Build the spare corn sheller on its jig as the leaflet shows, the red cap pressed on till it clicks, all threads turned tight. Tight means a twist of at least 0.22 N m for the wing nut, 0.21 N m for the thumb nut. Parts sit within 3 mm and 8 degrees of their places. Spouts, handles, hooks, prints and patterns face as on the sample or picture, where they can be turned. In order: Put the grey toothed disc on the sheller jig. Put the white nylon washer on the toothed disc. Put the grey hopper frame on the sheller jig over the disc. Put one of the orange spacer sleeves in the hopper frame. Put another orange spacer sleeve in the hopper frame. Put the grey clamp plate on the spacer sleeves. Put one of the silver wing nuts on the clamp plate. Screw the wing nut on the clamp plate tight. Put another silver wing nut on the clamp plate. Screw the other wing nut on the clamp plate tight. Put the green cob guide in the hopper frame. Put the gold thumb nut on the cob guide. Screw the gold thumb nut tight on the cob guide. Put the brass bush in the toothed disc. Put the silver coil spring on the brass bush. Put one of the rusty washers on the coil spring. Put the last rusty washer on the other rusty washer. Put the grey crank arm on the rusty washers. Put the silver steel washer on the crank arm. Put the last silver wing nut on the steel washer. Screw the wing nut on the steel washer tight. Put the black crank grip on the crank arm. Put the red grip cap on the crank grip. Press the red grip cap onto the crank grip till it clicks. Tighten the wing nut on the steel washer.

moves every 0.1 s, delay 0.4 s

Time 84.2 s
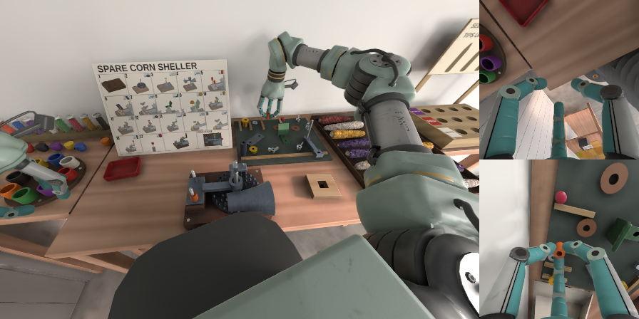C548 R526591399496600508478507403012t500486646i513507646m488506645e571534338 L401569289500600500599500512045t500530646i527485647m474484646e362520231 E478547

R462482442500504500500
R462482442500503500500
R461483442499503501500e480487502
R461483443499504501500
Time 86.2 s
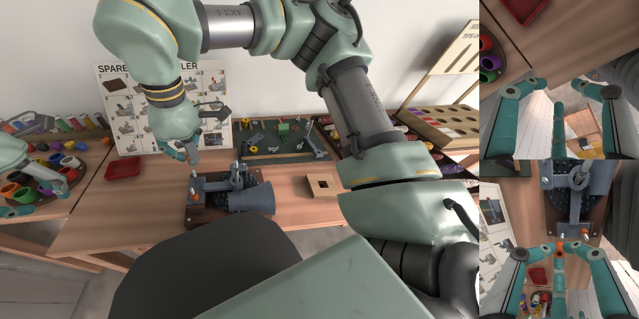C548 R467567313498600508459507409012t500486646i513507646m488507646e534513335 L401569289500600500599500512045t500530646i527485647m474484646e362520232 E478547

hold
hold
hold
hold
R502499500
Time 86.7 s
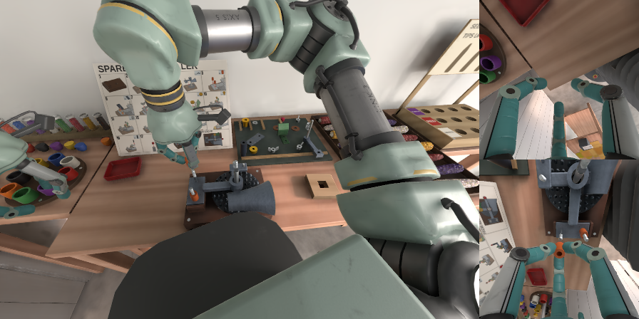C548 R467568312498600508460507409012t500486646i513507646m488507646e533514335 L401569289500600500599500512045t500530646i527485647m474484646e362520231 E478547

R502499501
hold
hold
hold
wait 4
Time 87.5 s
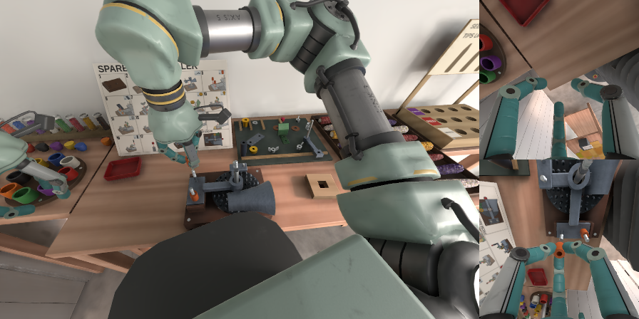C548 R467568313498600508460506409012t500486646i513507646m488507646e533514335 L401569289500600500599500512045t500530646i527485647m474484646e362520231 E478547

R502506499499501498500
R502512499497501497500
R502516499497500496500
R501514500
R501511500499500499500
R501509499
R501506499
hold
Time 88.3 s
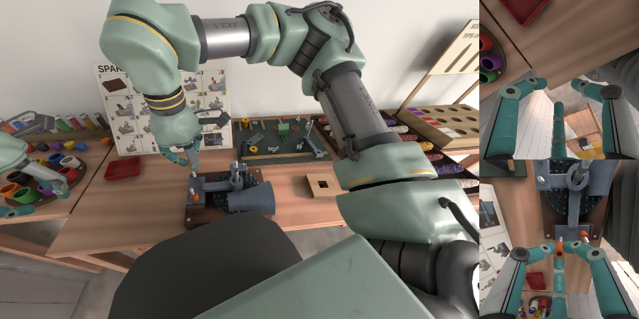C548 R468571313501600506459505409012t500486646i513507646m488507646e532516336 L401569289500600500599500512045t500530646i527485647m474484646e362520231 E478547

hold
Rm512496494
R502499499
hold
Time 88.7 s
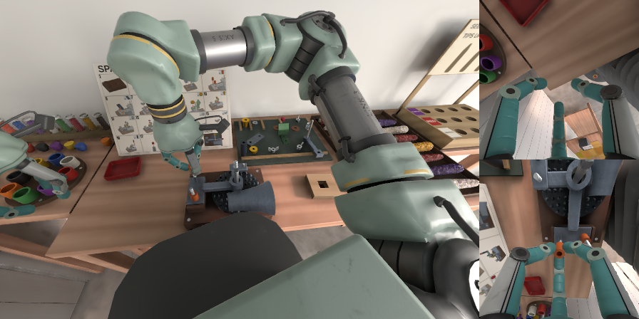C548 R467575313502600505459505409012t500486646i513507646m488507646e531519337 L401569289500600500599500512045t500530646i527485647m474484646e362520231 E478547

R502502499
R501509499
R501516500
R501521500
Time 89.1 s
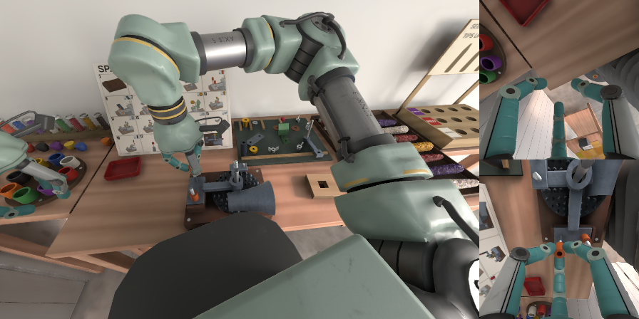C548 R467575313502600505459505409012t500486646i513507646m488507646e531519337 L401569289500600500599500512045t500530646i527485647m474484646e362520231 E478547

R502522499
R502519499
R502515499
hold
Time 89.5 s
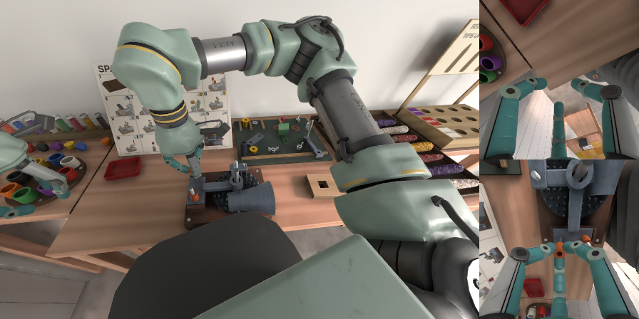C548 R468577313502600505459505409012t500486646i513507646m488507646e531521337 L401569289500600500599500512045t500530646i527485647m474484646e362520231 E478547

hold
hold
hold
Rt500504498i492496496m506497497
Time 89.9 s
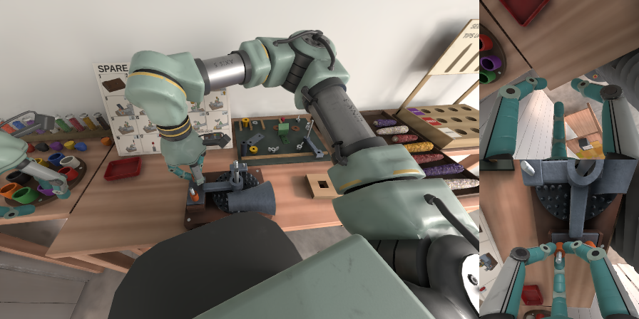C548 R468585313502600505459505409012t500486646i513507646m488507646e531525339 L401569289500600500599500512045t500530646i527485647m474484646e362520231 E478547

Rt500501500i499500500m501500500
Rt500498500i501501500m499501500
Rt500497500i503501500m498501500
Rt500496500i503501500m497502500
Rt500494500i505502500m495503500
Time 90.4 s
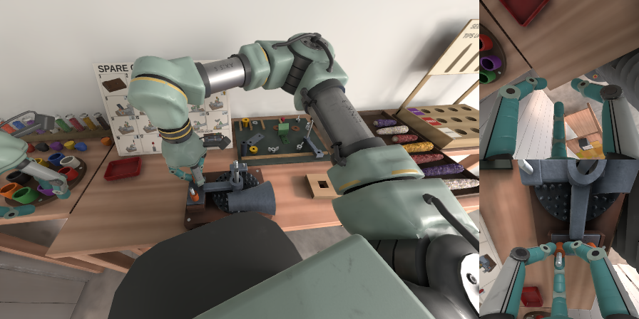C548 R468586313502600505459505409013t500486646i513507646m488507646e531526339 L401569289500600500599500512045t500530646i527485647m474484646e362520231 E478547

Ri504502500m495503500
Ri503502500
Rm498501500
Rm499500500
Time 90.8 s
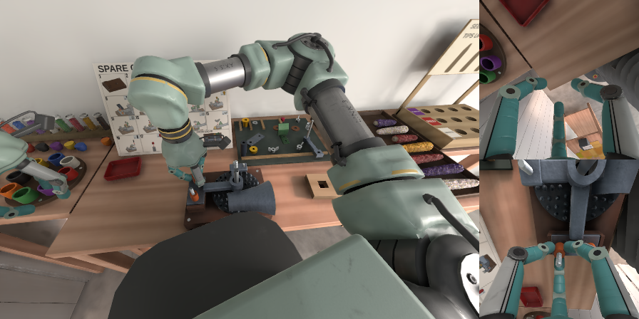C548 R468586313502600505459505409019t500483646i515509647m486509646e530526339 L401569289500600500599500512045t500530646i527485647m474484646e362520231 E478547

Rt500499501
hold
R501496499
R501492499
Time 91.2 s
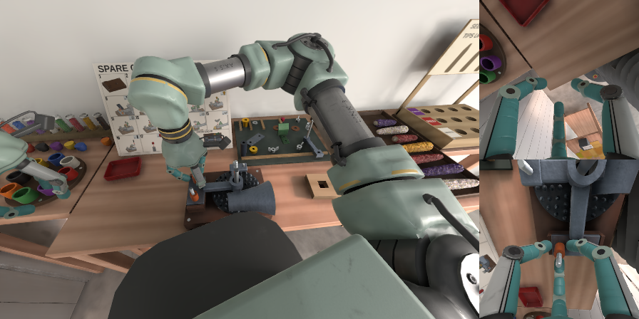C548 R468586313502600505459505409029t500478647i519511647m481511647e530526339 L401569289500600500599500512045t500530646i527485647m474484646e362520231 E478547

R501490499
R501492499
hold
hold
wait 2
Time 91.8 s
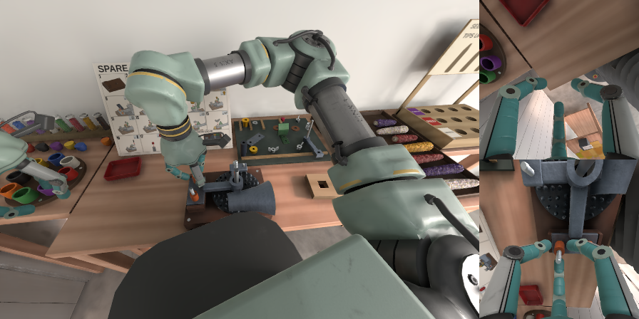C548 R468584313502600505459505409029t500477647i519511647m481511647e531525339 L401569289500600500599500512045t500530646i527485647m474484646e362520231 E478547

Rt500492503i507504503m493504503
Rt500476504i524514505m476514505
Rt500457503i540523503m462522503
Rt500455498i542524497m458524497
Rt500467495i533519495m470517495
Rt500483496
